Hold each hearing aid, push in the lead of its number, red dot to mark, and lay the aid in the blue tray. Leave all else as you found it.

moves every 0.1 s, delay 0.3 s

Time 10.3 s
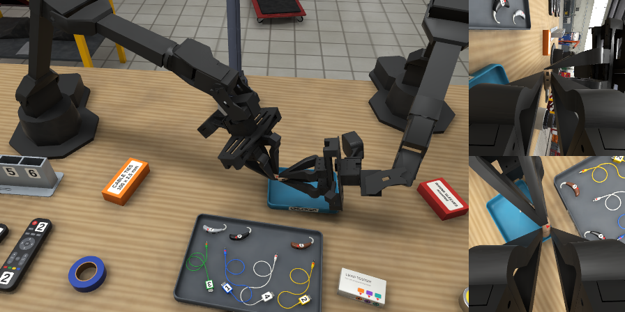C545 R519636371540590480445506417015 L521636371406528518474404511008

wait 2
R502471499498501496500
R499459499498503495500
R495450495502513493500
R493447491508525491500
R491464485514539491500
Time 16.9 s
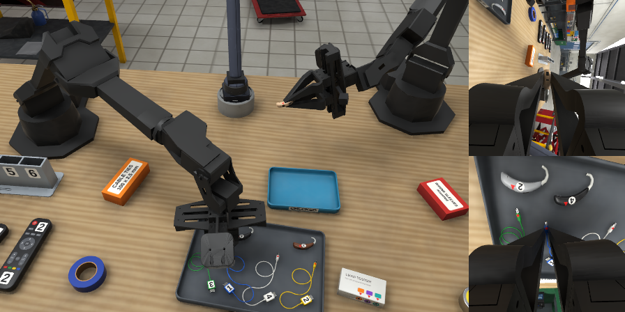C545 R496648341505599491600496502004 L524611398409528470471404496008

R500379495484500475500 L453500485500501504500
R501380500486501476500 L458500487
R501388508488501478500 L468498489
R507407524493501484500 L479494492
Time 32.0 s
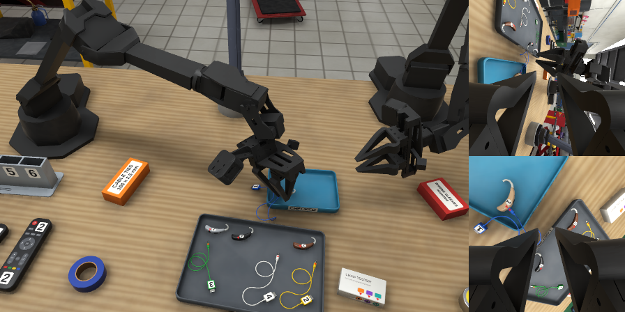C545 R524643362528594479544468416021 L557628372409529471471404496026

R505473472516533474500
R506476472516533475500
R510490474513528479500
R513505478510521484500
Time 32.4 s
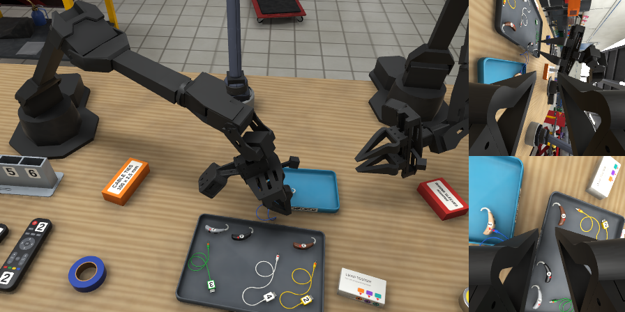C545 R524643354542589484503481402021 L557628372409529471471404496026

R513513485506512489500
R510515491503506494500
R509503493
R507494494
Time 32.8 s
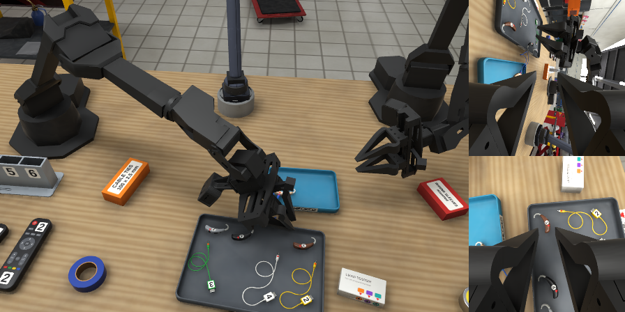C545 R527646348552584484475497403021 L557628372409529471471404496026

R507489494
hold
hold
hold
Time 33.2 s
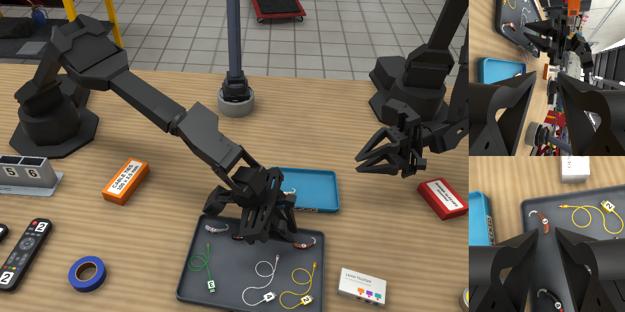C545 R528651347553584484473499404021 L557628372409529471471404496026

R509491498498500496500
R513496500498499496500
R514500500
R514499501498498497500
R513496500
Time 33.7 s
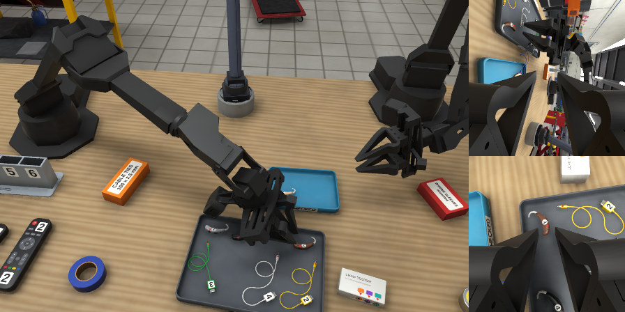C545 R528652347553583484473499404021 L557628372409529471471404496026

R512492499
R510490498
R509489499
R509488499
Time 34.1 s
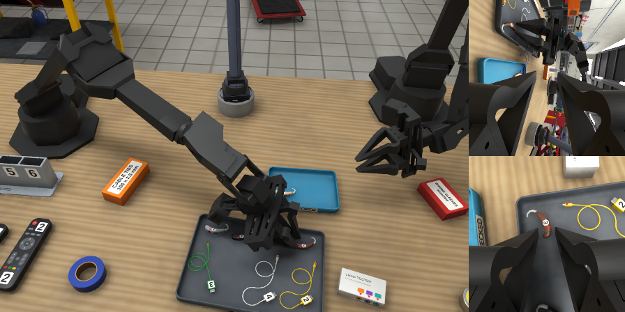C545 R530657347553583485474499403021 L557628372409529471471404496026

hold
hold
hold
R508481499497499496500
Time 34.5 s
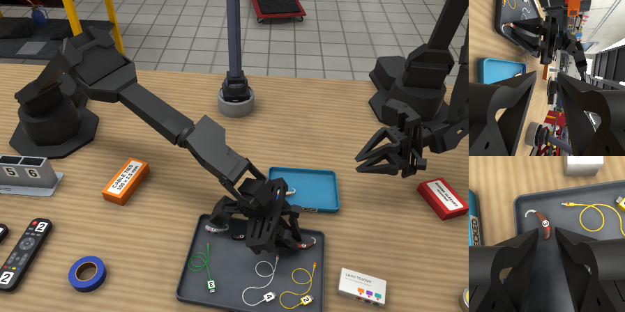C545 R531658347553583484474498403021 L557628372409529471471404496026

R509476498497499495500
R509475498
hold
hold
R508475498497500495479
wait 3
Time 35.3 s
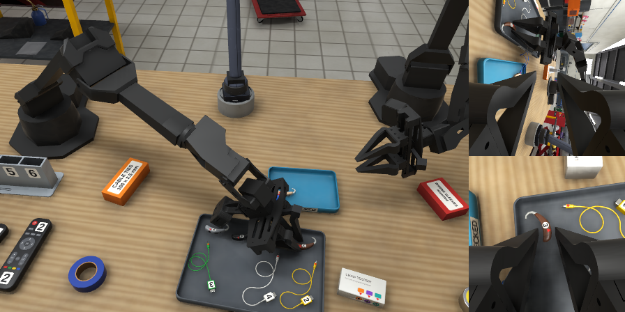C545 R531658347553583484474498403021 L557628372409529471471404496026

hold
hold
hold
hold
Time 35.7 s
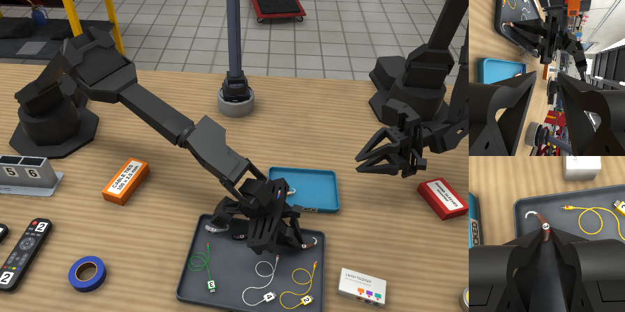C545 R531657347554583484474498403010 L557628372409529471471404496026

R507463497497500495500
R506449497496499494500
R505433506496494490500
R506419516496488484500 L499494495
R505420527496483479500 L491496492
R505428530497481478500 L480498487
R503441524498485480500 L466500480
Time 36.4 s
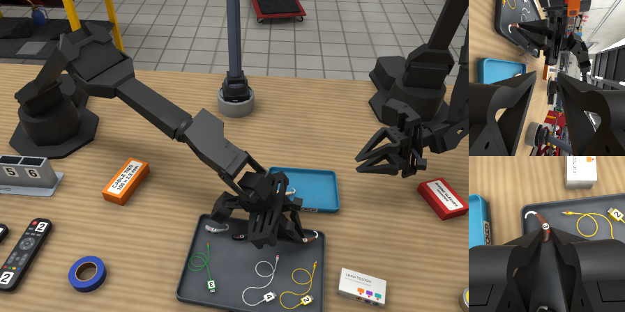C545 R532648349559580486481498402010 L557628372409529471471404496026

R502452515499491485500 L457500476
R501462507500495489500 L462499477
R501468503499497492500 L472497482
L483495486
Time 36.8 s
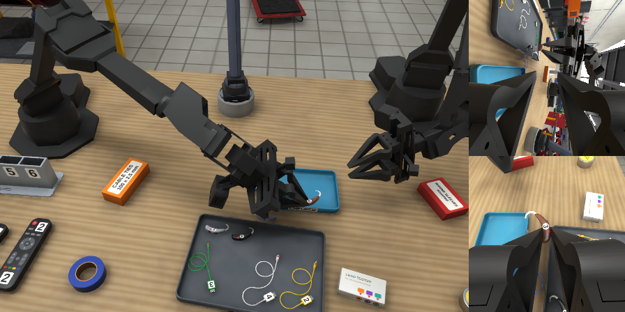C545 R533636359573568499500498400010 L549630368409529470471404496026

R500473499 L489494489
hold
L494492495498500502500
hold
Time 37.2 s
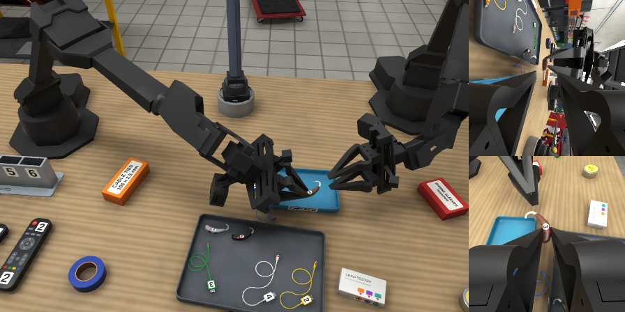C545 R533635360575566502503499400010 L543632364409529470471404497026

hold
R501477497 L493493497498500503500
R502480498498500496500 L490494497498500504500
R503480498 L486496496
L483497495
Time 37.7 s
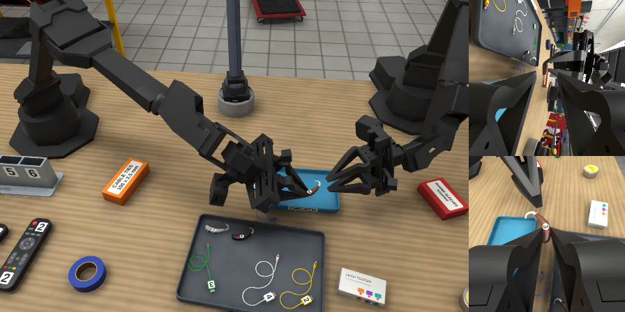C545 R533635360575566502503499400010 L543632363409529470471404496026

L481496494
L481495493498500502500
L483495493
L486494494
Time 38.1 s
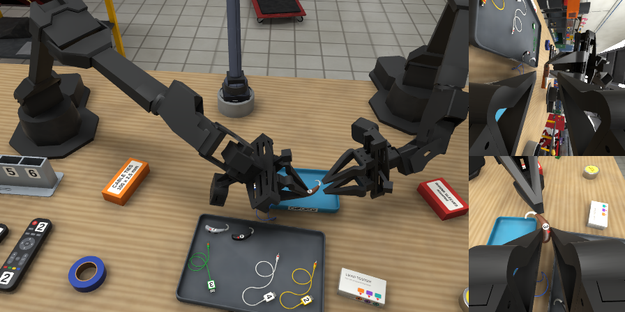C545 R533634360575566502503499400010 L539633363409527470473404496026

L489493494
L491492495
hold
hold
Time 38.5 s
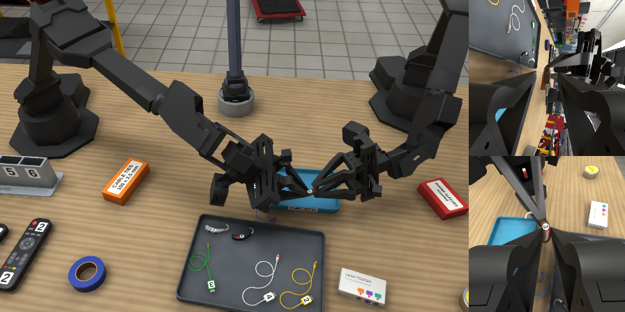C545 R533634360575566502503499400010 L535635362409527470473404495026

hold
hold
L495491497498501502474
hold
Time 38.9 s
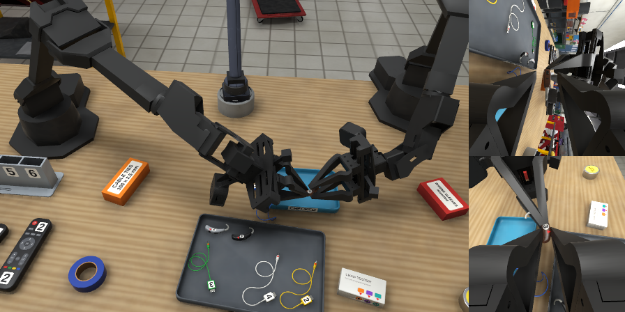C545 R533634360575566502503499400010 L535635362409527470473404495026

hold
hold
hold
hold
hold
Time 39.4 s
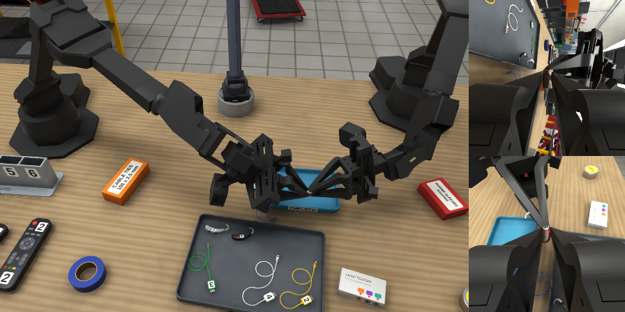C545 R533634360575566502503499400010 L534634361408527470474404495009

hold
R503481499499501497510
hold
hold
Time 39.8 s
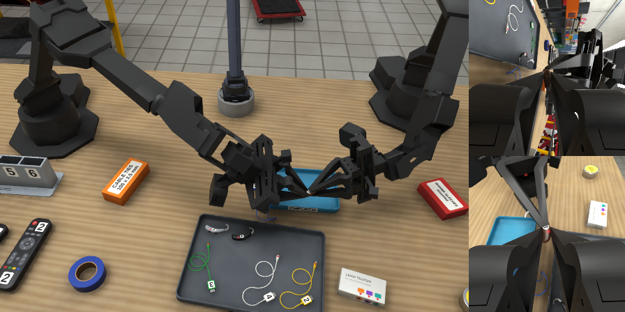C545 R533634360575566502503499400010 L534634361408527470474404495008

hold
hold
hold
R498471500
R492462498497499497500
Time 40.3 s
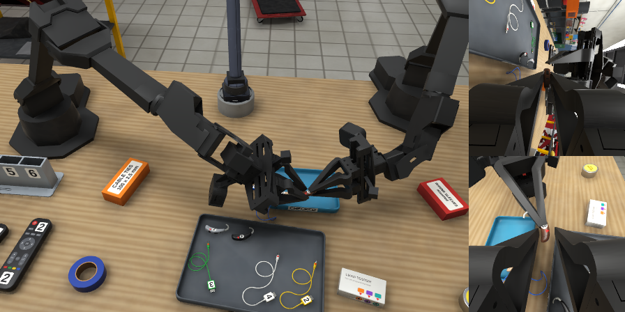C545 R533635360575566501502499400020 L534635362408527470474404495008

R483455495492493499500
R475454490487485503500
R467472485483476509500
R464489482481470513494 L496491499
R463495481480467515500 L492486506499500502500
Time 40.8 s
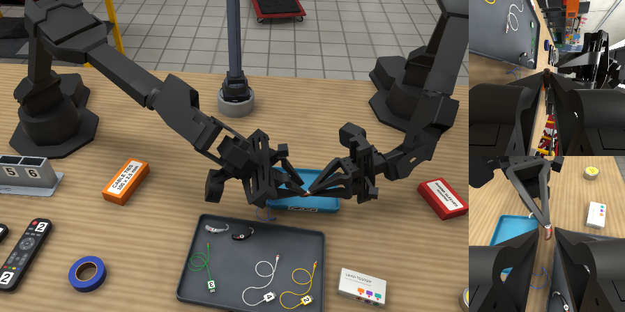C545 R529630360573568504510495401020 L534635362408527470474404496008

R463501481480466516500 L486480515
R462503482480466517500 L474470531500500503500
R463501481479465517500 L462459544
R464500481479465517500 L454454556500501503500
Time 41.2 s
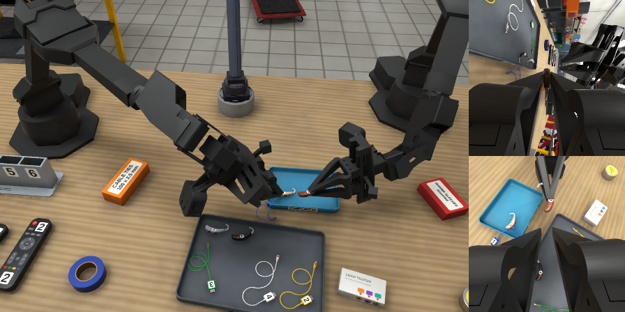C545 R517632356556582513547482413014 L533634363409527470473404495008

R464499482479465516500 L451452561
R465495485479465516500 L455452556500500503500
R466491486478465515500 L462453546499500504500
R468491485478464515500 L473461532
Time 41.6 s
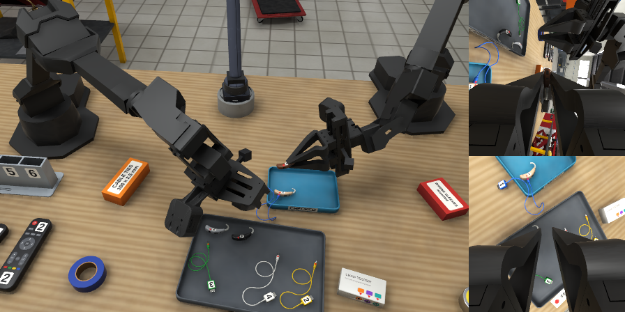C545 R504636352532594512581479445014 L520624378408526471474404494008

R470494486478465514500 L482469520
R477508489482471512500 L489474510
R484523491487478509500 L492476505
R492524494492487505500
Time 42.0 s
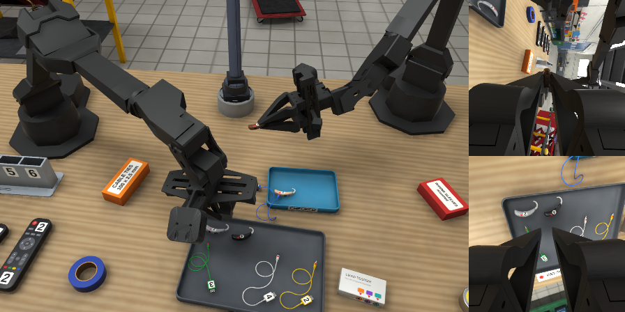C545 R493640347510599500598490485014 L510616391408527471474404493008

R498517497
R501511499498497501500 L495479501
R503504500
R503500500
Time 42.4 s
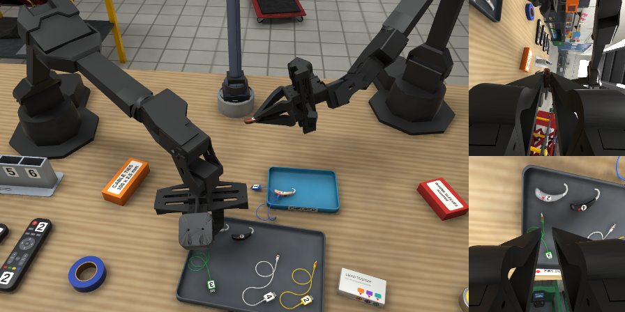C545 R488649344502600492600498504014 L509616392408527471474404492008

hold
hold
hold
R502493498498499497500
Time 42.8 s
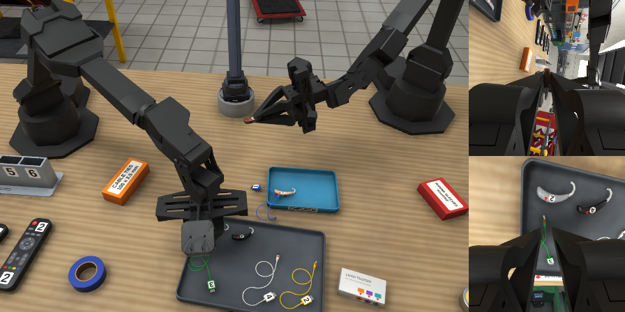C545 R488651344501600492600499505014 L509616392408527471474404492008

R501493496497500496500
R500501497498500496500
R499506497499500498500
R499506497
R499505496
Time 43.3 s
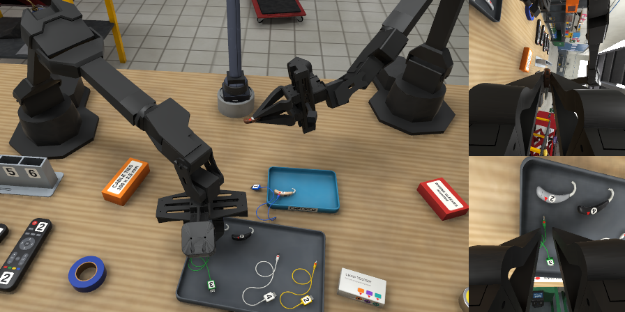C545 R488653344502600491600498505014 L509615392408527471474404492008

R499504496
hold
R499498496499501499500
hold
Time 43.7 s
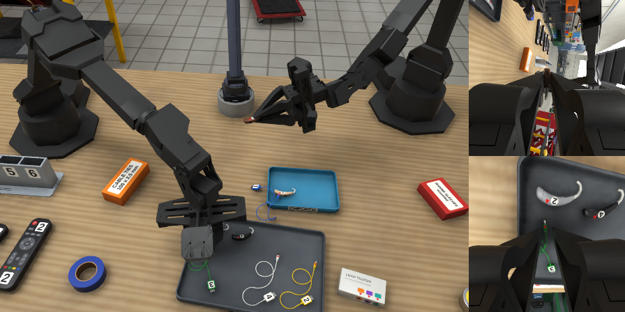C545 R488656344503600491600498505014 L509615392408527471474404492008

hold
R500492495498501498500
R500488495
hold
R500487495498501498486
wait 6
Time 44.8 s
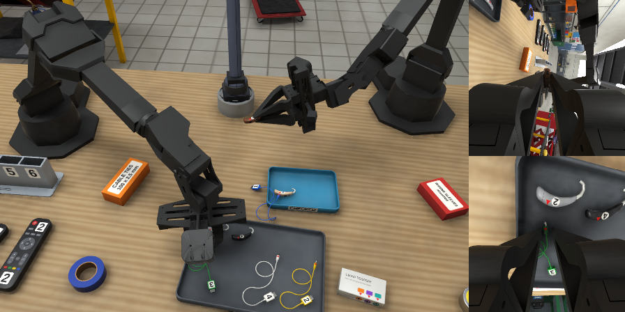C545 R488657344503600491600498505014 L509615392408527471474404492008

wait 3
R504474496497500497500
R505458495497500495500
R505436495496500493500
R506413493494501490500
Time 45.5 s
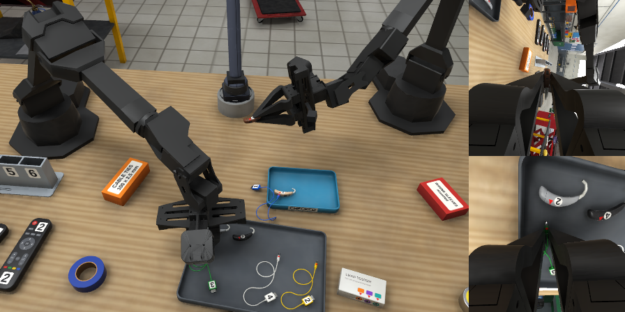C545 R488657344503600491600498505004 L509615392408527471474404492008

R504395493492501487500
R502385494491501485500
R501380496490501483500
R501379499490501482500
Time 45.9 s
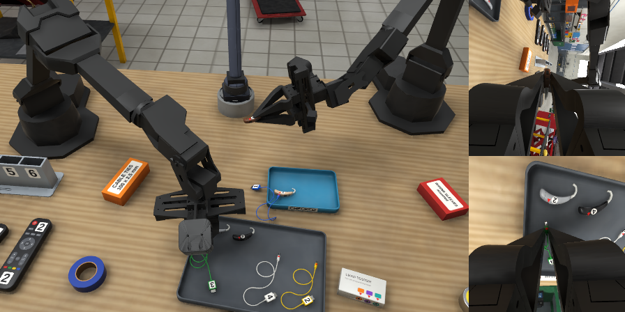C545 R488645344505599490600496505004 L509615392408527470474404492008

R504382504490501482500
R507389512491501483500
R513408524494502485500
R520430538498501488500
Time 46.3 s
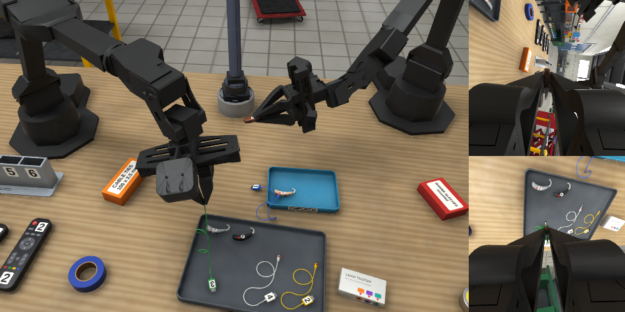C545 R488615344518597484598482504004 L509615392408527470474404492008

R527452549501499491500
R530467552502499493500
R531478551503499494500
R530487549504499495500
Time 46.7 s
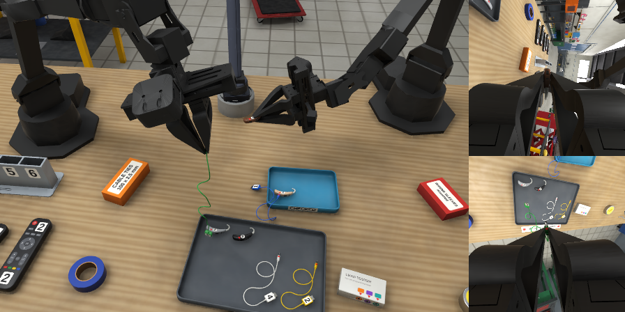C545 R492593350528594480596472502004 L509615392408527470474404492008

R528495548503499495500
R526505544503499495500
R519526533
R511543520500498496500
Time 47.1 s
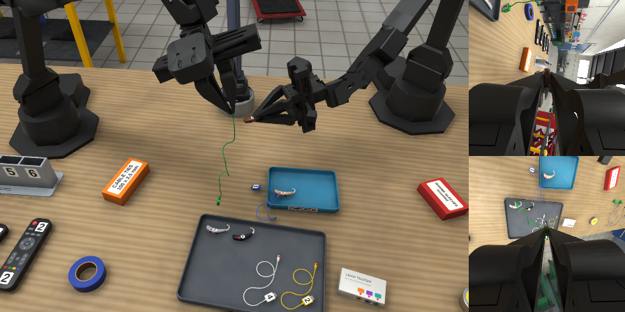C545 R502590366531594485595468501004 L509615392408527471474404492008

R503544513
R498534511498500496500
R498515515
R499498516
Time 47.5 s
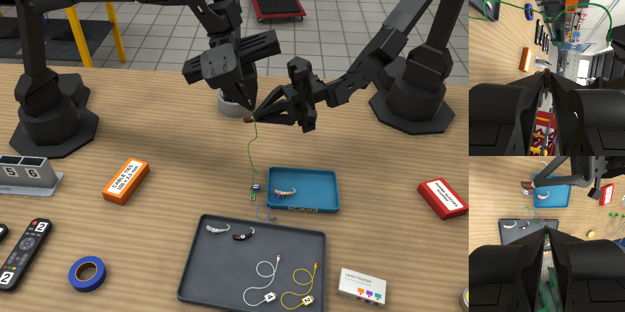C545 R508604375532594489595468501004 L509615392408527470474404492008

R500487514
R500483510
hold
R500482504
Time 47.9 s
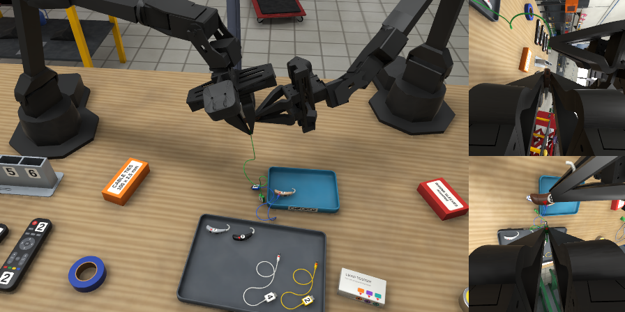C545 R508615379532594488595468501004 L509615392408527470474404493008

hold
hold
hold
hold
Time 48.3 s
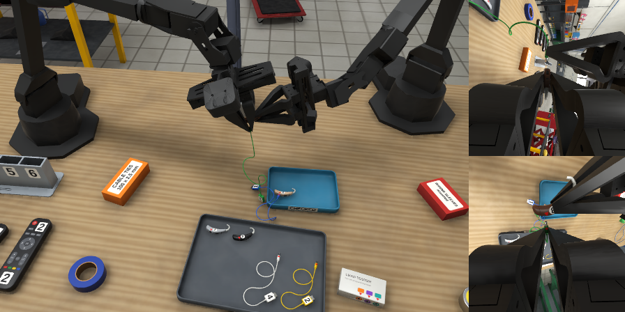C545 R507615380532594488595468501004 L509615392408527470474404493008

hold
hold
hold
hold
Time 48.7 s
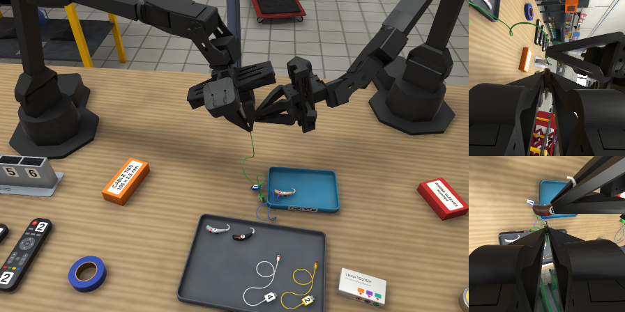C545 R507615380532594488595468501004 L509615392408527470474404493008

hold
hold
hold
hold
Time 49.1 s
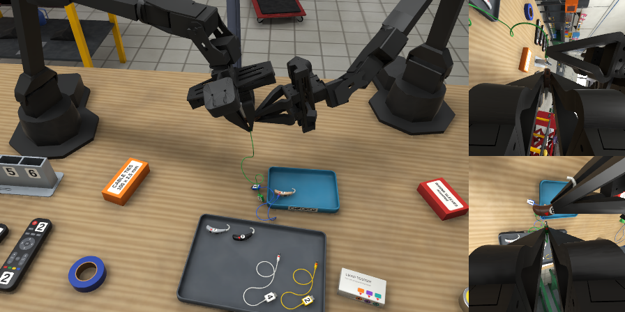C545 R507615380532594488595468501004 L509615392408527470475404493008

hold
hold
hold
hold
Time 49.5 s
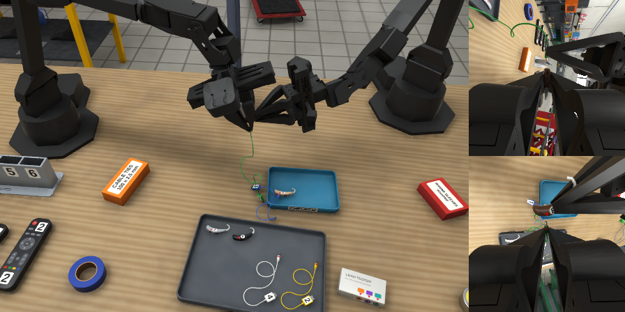C545 R507615380532594488595468501004 L509615392408527470475404493008

hold
hold
hold
hold
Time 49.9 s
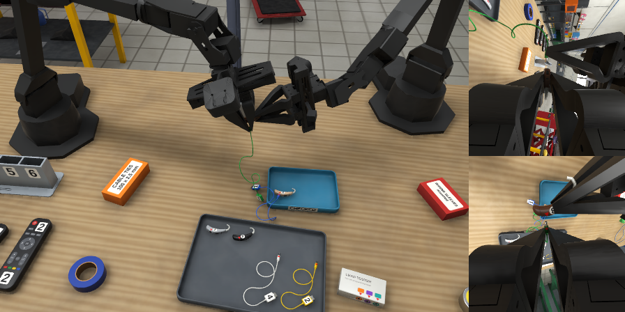C545 R507615380532594488595468501004 L509615392408526470475404493008

hold
hold
R501482504498500495500 L498485500
R501481504497500494500 L499488500499500503500
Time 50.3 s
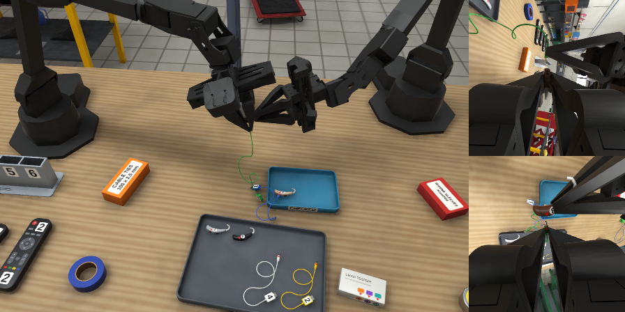C545 R507615380532594488595468501004 L509615392408526470475404493008

R501481505497500493500
R501481505
R501482505498500494500
R501482504
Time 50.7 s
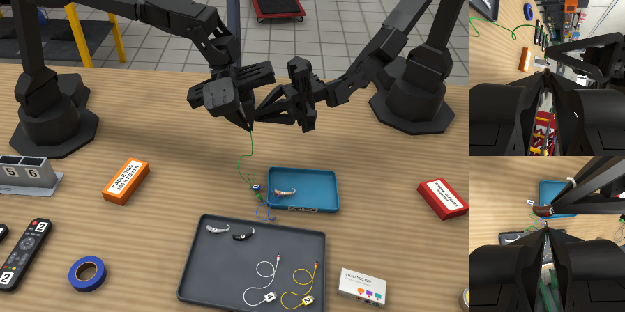C545 R507615381533593487594467502004 L509615392408526470475404493008

hold
hold
hold
hold
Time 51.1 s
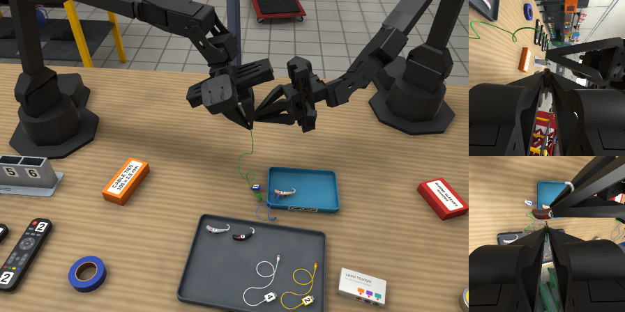C545 R508614381535593487593465502004 L509615392408526470475404493008

hold
hold
hold
hold
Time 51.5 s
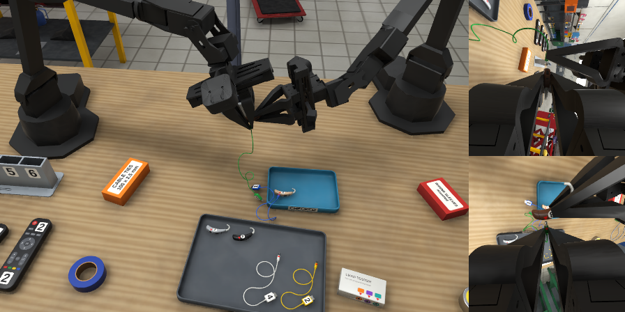C545 R508614381535593487593464502004 L509615392408526470475404493008

hold
hold
hold
hold
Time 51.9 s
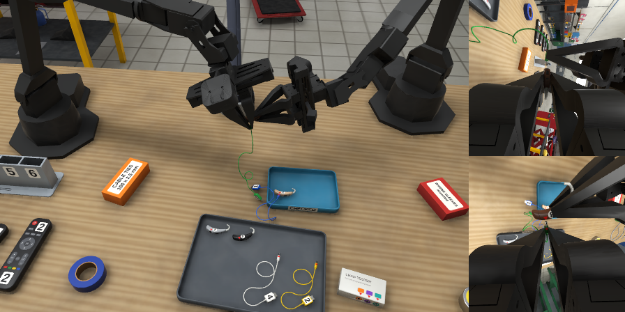C545 R508614381535593487593464502004 L509615392408526470475404493008

hold
hold
R500484503499499496500 L500489499498500502500
R500485504500498497500 L500490499
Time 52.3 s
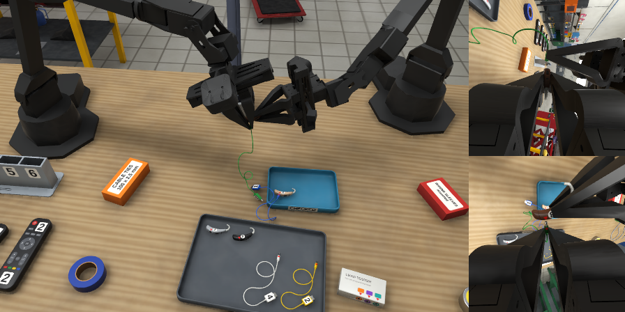C545 R508614381535593487593464502004 L509615392408526470475404493008

R500485505
R500485505500498497500 L500490499498500501500
R500484505500499497500
R500485506
